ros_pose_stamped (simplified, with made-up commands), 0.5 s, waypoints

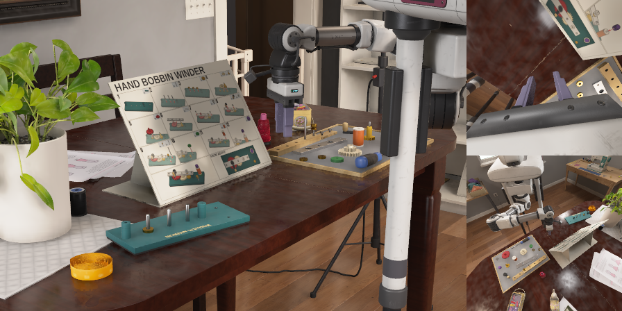R 529 218 124, 1 1 -100, 100 -2 0, 36. Base. Camera -1139 999 583, 90 -35 -27, -37 -93 -1
pose: {position: {x: 0.5290, y: 0.2178, z: 0.1242}, orientation: {x: -0.715, y: -0.699, z: -0.005, w: 0.002}}
gripper: {position: 0.0364}
base: {forward: 0.0000, left: 0.0000, turn_left: 0.000}

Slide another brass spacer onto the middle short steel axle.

pose: {position: {x: 0.6139, y: 0.0823, z: 0.0896}, orientation: {x: -0.784, y: -0.620, z: -0.004, w: 0.001}}
base: {forward: -0.0003, left: 0.0001, turn_left: 0.000}
